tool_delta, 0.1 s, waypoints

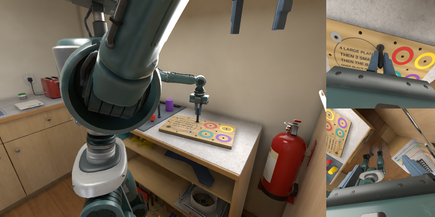R 202 -34 398, 0 100 0, 29 0 -96, 110. L 219 416 955, 0 100 0, 89 0 -46, 14. Base. Camera 1341, -1 37 93, 100 2 0

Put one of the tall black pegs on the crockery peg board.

R500500500 L500500500500500500518 B500500500
